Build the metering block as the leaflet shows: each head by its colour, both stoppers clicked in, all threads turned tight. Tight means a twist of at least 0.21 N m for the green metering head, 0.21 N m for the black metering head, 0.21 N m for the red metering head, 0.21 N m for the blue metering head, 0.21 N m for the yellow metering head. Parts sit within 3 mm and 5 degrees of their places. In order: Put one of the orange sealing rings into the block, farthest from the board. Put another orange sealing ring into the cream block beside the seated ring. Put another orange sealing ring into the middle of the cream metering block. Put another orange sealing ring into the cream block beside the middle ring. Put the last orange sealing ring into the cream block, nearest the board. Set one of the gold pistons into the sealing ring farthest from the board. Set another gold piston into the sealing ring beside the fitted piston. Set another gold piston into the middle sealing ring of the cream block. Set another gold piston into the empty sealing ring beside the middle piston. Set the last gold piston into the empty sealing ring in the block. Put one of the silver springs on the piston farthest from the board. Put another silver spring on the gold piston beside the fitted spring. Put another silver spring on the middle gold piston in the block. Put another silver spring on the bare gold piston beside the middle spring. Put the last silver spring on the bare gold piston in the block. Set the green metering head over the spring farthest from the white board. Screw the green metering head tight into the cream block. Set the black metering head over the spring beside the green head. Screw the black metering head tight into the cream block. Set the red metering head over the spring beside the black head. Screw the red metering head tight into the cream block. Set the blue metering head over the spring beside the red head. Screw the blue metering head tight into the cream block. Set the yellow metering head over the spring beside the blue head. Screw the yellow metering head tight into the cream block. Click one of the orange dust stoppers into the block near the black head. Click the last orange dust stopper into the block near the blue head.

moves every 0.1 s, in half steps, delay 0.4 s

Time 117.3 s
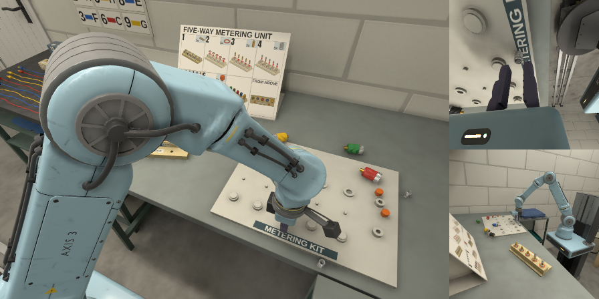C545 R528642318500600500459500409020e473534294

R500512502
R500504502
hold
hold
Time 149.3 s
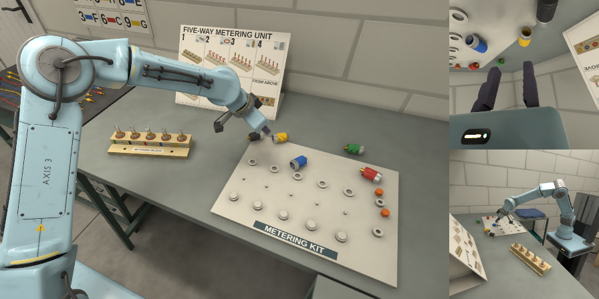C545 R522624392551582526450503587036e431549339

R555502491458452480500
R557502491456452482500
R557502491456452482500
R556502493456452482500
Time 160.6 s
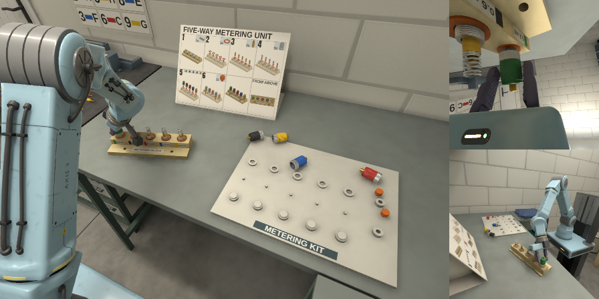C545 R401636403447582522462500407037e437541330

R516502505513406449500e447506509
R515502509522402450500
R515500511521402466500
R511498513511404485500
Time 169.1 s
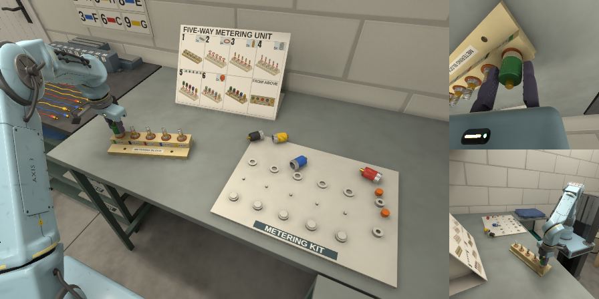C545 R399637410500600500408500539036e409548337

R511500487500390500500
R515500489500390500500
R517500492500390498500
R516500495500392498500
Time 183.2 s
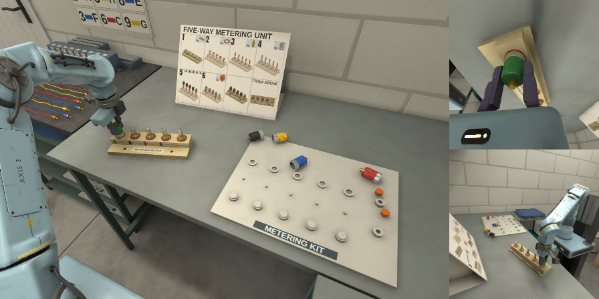C545 R404638411500600500534500594028e401551337

R503500486500612502500
R501500486500596502500
R499500492500554500500
hold
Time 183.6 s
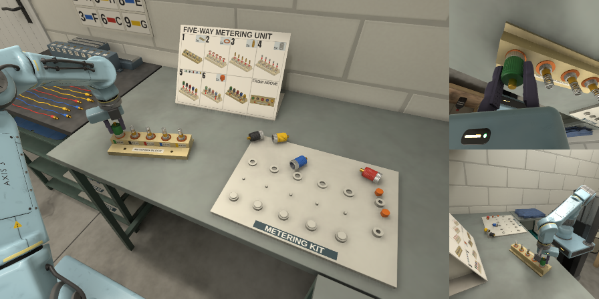C545 R406638409500600500593500536028e393552336

hold
R498500496500532500500
R497502494500556500500
R497502494500542500500e476514498
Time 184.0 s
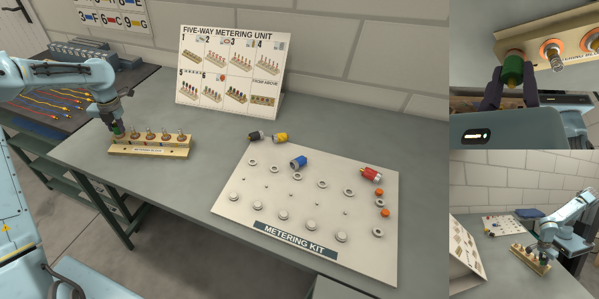C545 R406638407500600500599500483028e386554334

R498500498
R498500500500504500500
hold
R500500500500502500510
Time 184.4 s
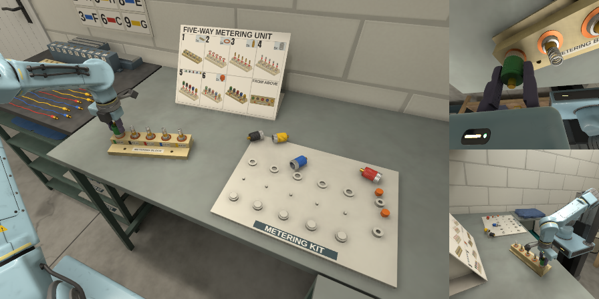C545 R406638406500600500592500460029e383556334

R500500500500500500507
hold
hold
hold
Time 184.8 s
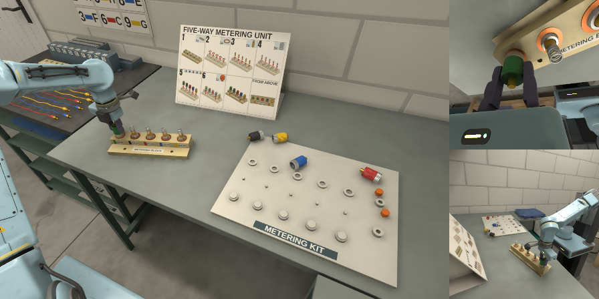C545 R406638406500600500591500458029e382557334

R500498500
R502492500
R502476500
R504460498500496500500
R512454497500478498500
R524456498502460496500
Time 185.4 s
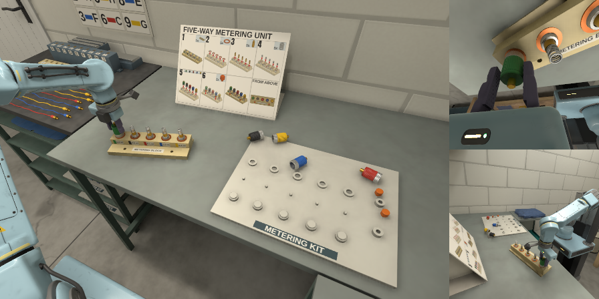C545 R406638406501600500591500458036e382556334

R534466497501446492500
R540478494501438490500
R542486494499434490500
R542488494499434488500
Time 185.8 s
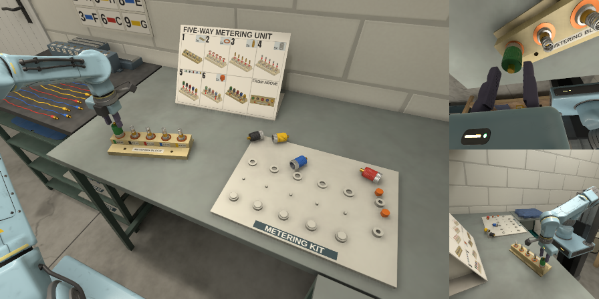C545 R407630406501600500593499464036e384553331

R542492494497434488500
R542494494495434488500
R544494496495434486500
R542494494495434486500
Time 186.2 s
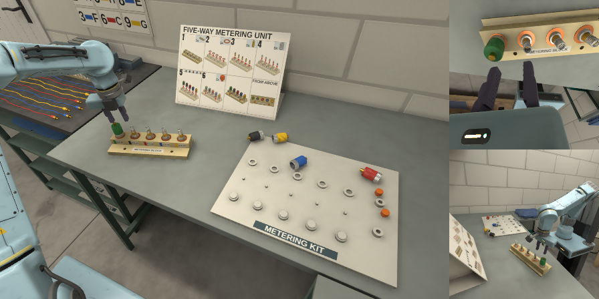C545 R415624405507600503599493509036e391546329

R542496494493434487500
R542496496491434487500
R542498496489434485500
R544496494489434485500
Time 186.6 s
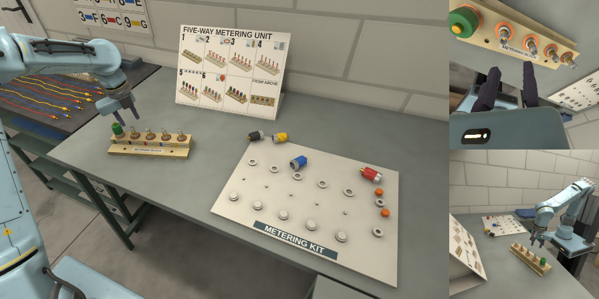C545 R425623404514599505581486557036e398542327

R544496494489436485500
R542498494487436485500
R542500496486436483500
R542498496484436483500
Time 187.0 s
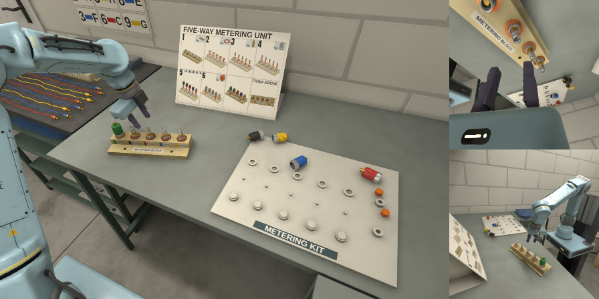C545 R434622403520598508541484590036e405539326

R544498494482436482500
R544498494482436482500
R542498494482438484500
R542498496480438482500
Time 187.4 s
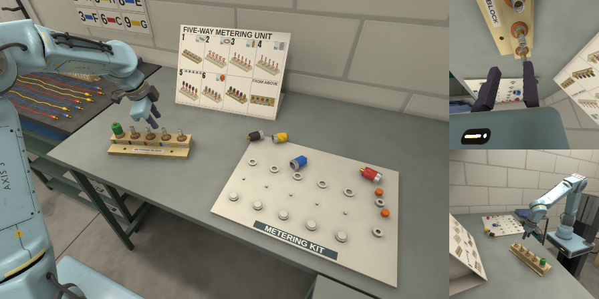C545 R443622402527596510492492599036e411537325

R542500496478438482500
R542500494478438482500
R544500494478440480500
R544500496476440480500
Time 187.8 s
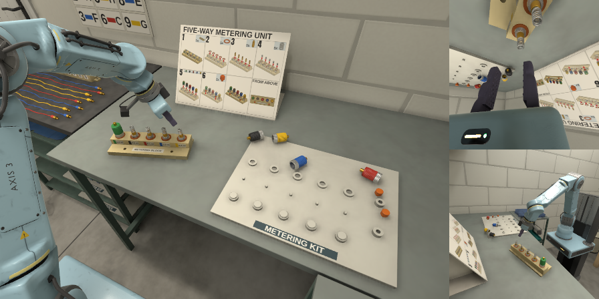C545 R453621401534593512446508584036e417536324

R544500496474440480500
R544500494474440480500
R542502494472442478500
R544502496472442478500
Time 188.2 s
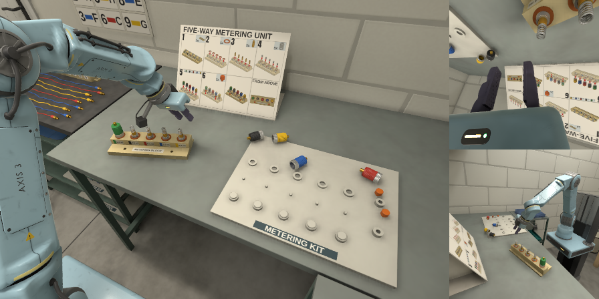C545 R462621400540590515417529547036e422535323

R544502496470442479500
R544500494470444479500
R542502496470444479500
R544504496468444479500
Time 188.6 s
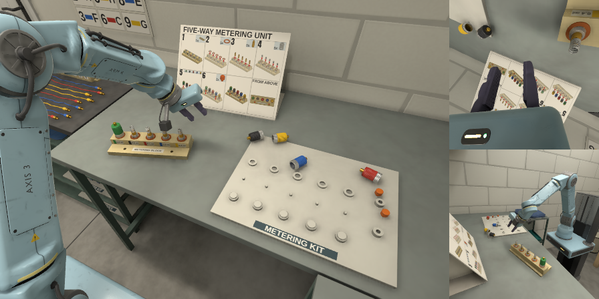C545 R472621399546587516412547499036e427535323

R544504494468446477500
R544504494468448477500
R544506496466448477500
R546508496464448477500
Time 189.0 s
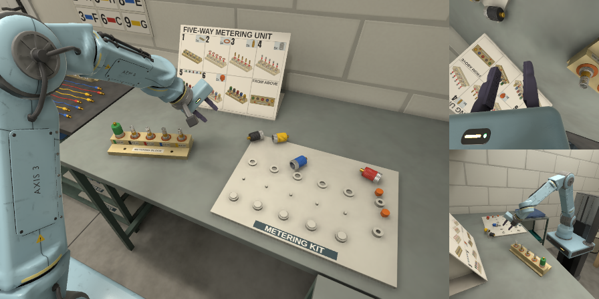C545 R482622398552583519432554451036e432535323

R544510496464448477500
R546512496462450475500
R548518498462452477500
R548524500464454477500
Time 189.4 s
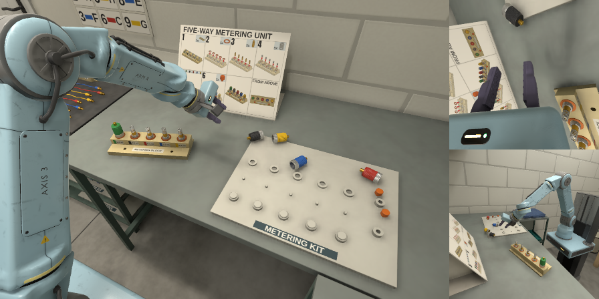C545 R492623397558579521468545417036e436536324

R544534500470464481500
R538544503477472486500
R533544505487484491500
R523538506496494496500
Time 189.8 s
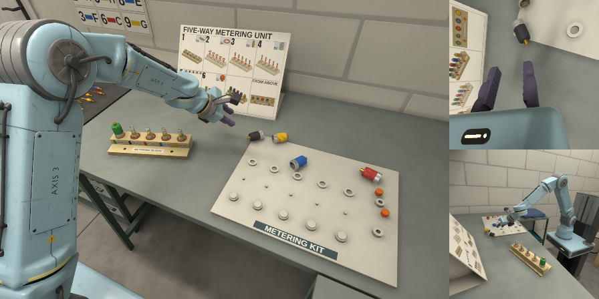C545 R502626396563574522511520403036e440538326

R512524505
R508510501
hold
hold
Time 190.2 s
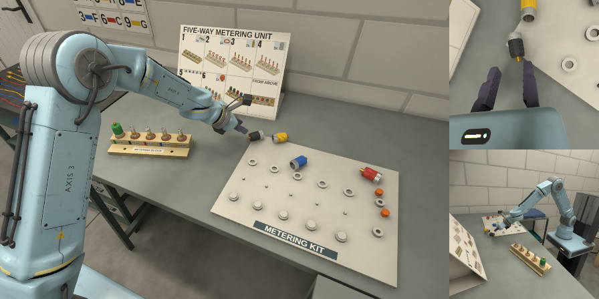C545 R511635397566571523533500405036e443544332

R506510503500500498500
R513520507500502496500
R515524509
R516520505
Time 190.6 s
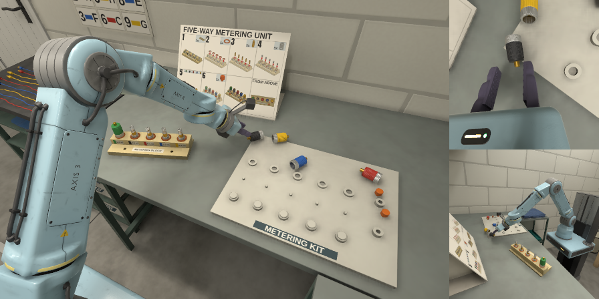C545 R513638397567571524533500406036e444547335

R518518504
R519520506
R517520507
R517518507
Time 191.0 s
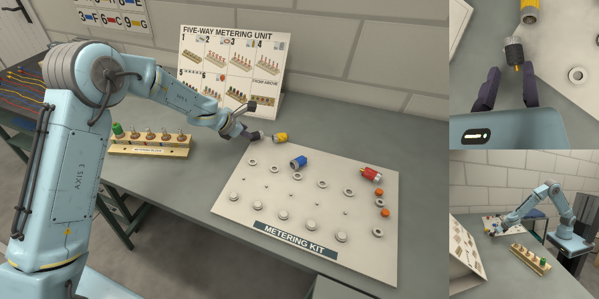C545 R514641399568570523533499405036e444550338

R510514505
R507508505
hold
hold
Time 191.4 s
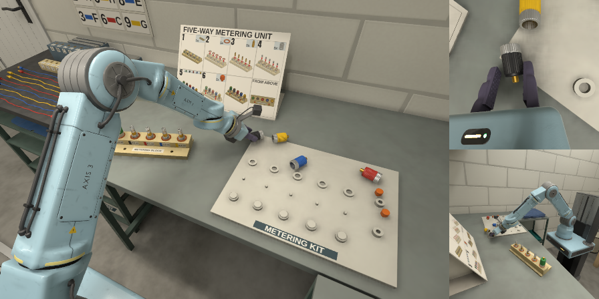C545 R519646400568570523533499405036e447554340

hold
R498500500500500500484
hold
hold
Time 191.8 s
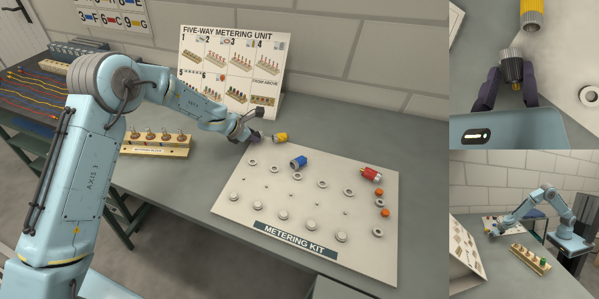C545 R520648401568570523533499405036e448556342

hold
hold
hold
R500498500
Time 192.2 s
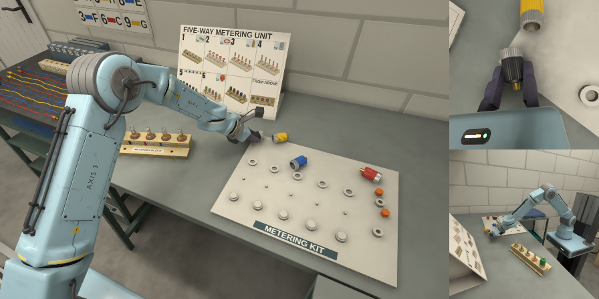C545 R520648401568570523533499405028e448556342

R500482500
R500462500
R496440498498500502500
R488430499497500506500
R466428501493498513500
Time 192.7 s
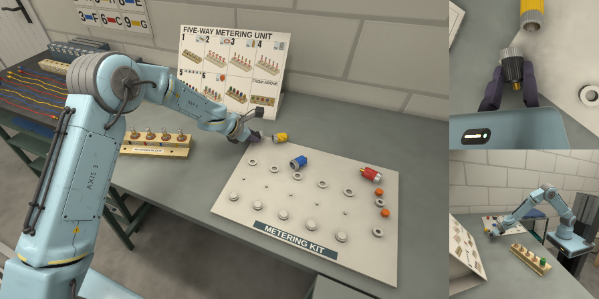C545 R520648401568570523533499405028e448556342

R442436501486496523500
R422452501481496530500
R412470502479496536500
R404484505477496538500
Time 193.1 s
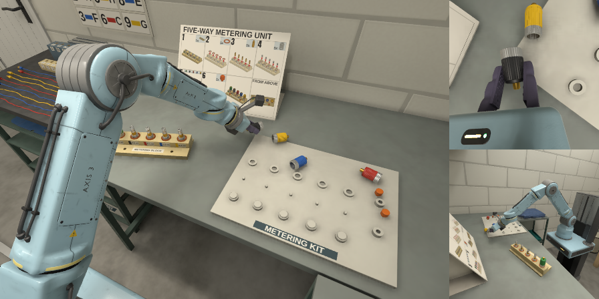C545 R519636401566571522533499405028e450549335

R404490503477496538500
R404496503477496538500
R404498503477496538500
R404500503477496538500
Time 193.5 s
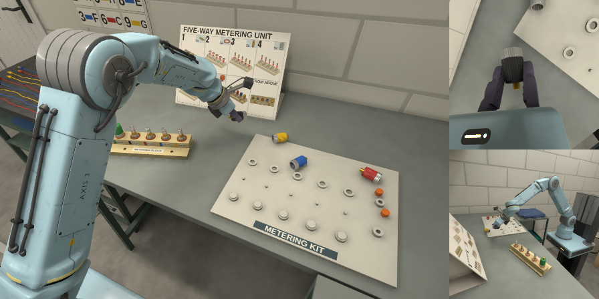C545 R503625401549586514536494407028e453542326

R402500503479496538500
R402502503480496540500
R402504503480494540500
R402502503480494540500
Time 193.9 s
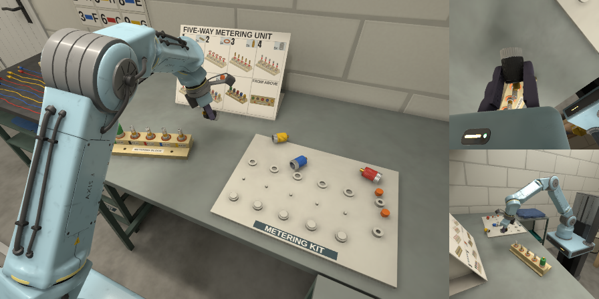C545 R481623401522598499542490410028e454543327

R402502503482496540500
R402502503482496540500
R404502503482496540500
R408502502482496540500
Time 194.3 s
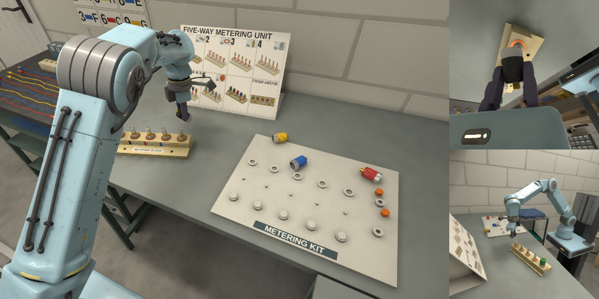C545 R460623402493598484549489414028e454548332

R414502502483498538500
R422502503485498533500
R434502502488498527500
R452506502492498521500
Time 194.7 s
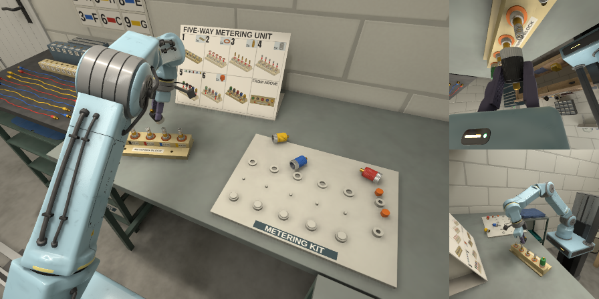C545 R438623402466589470555493417028e454555338

R472510501495500512500
R488512501499500506500
R498508500
R500504500
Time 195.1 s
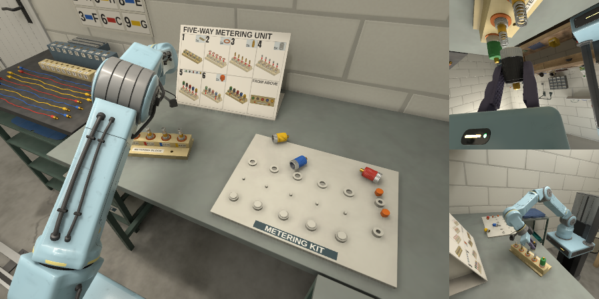C545 R421623402446574460558498419028e454562344

hold
hold
hold
R502504502502500496500
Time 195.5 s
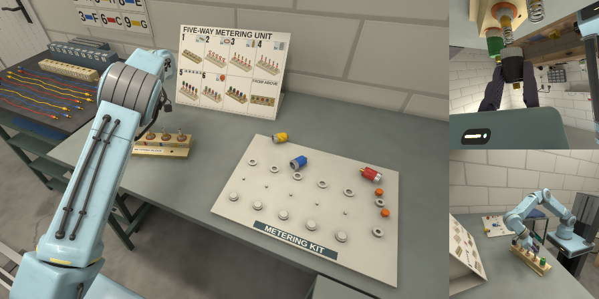C545 R417625403442569458558500419028e455565346

R502508502501500494500
R500512502
R500518502
R500524500
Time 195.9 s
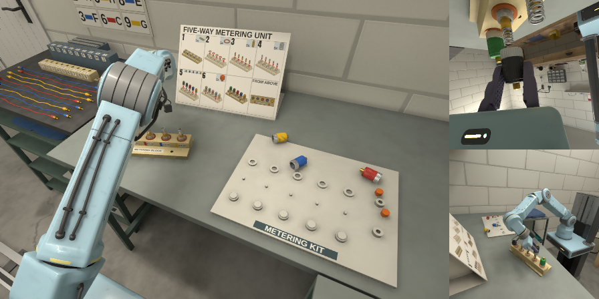C545 R417625403442570458558500419028e455565346

R500528500
R500526500
R500522500
R500514500
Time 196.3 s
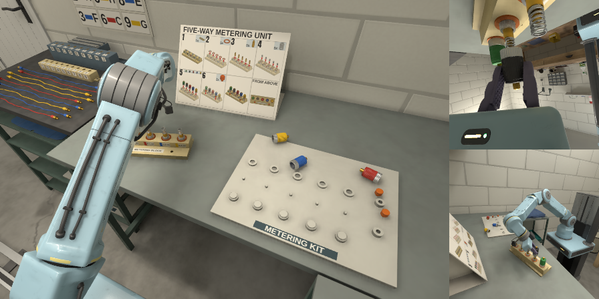C545 R417629403444571458558499419028e454565346

R500508500
R500504500
R500504500
R500504500
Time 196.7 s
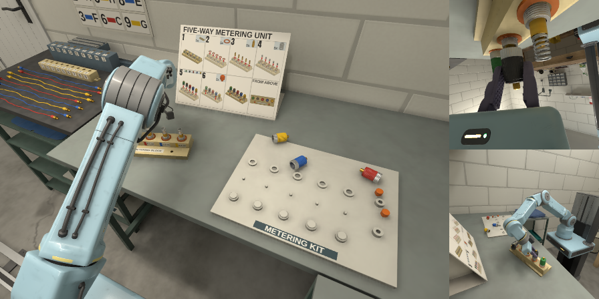C545 R417634403444571458558499419028e455568348

R500504500
R500504500
hold
hold
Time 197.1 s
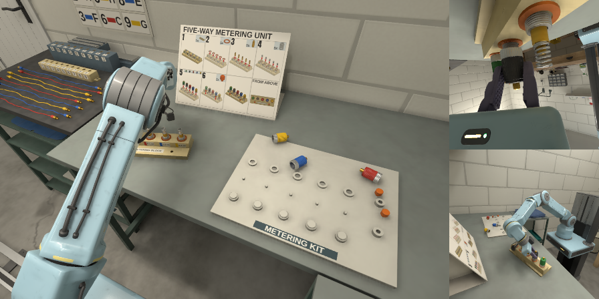C545 R417635403444571458558499419028e455568348

R500500500500500500510
R502500500500500500509
R504500498
R504500496502496498500
R506502497515476485500
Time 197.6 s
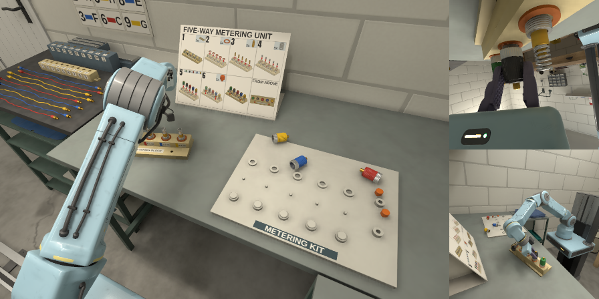C545 R417636403443571458559499419028e455568348

R508504501530452471500
R509502505539436466500e461468493
R509502509541434468500e470464485
R507500509544452472500
